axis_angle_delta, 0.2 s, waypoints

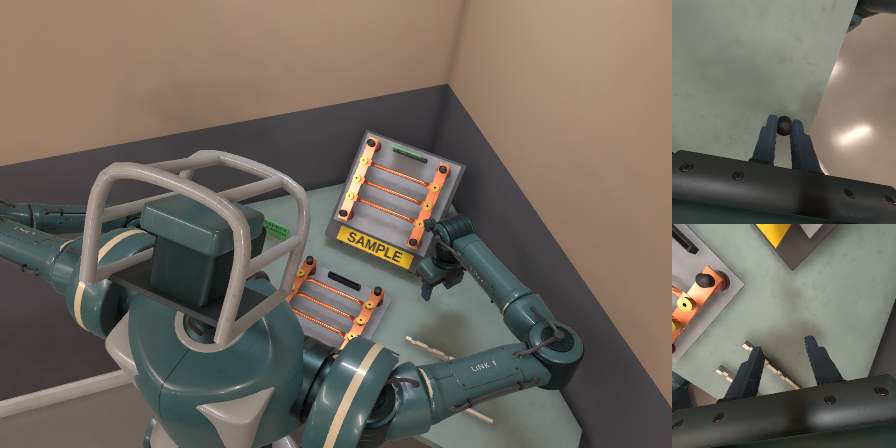R 469 -223 123, 1 0 -100, 86 -50 0, 50. L 243 400 44, 1 1 -100, -100 1 -1, 17. Base. Camera -228 -315 1178, 56 28 -78, 47 -88 2

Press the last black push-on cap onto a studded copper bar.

right position: 0.0 0.0 0.0; rotation: 0.23 0.90 -0.37 0.2
left position: 1.5 -4.6 1.8; rotation: 0.00 0.00 -1.00 12.0; gripper: 0.0
base: 0.0 0.0 0.0
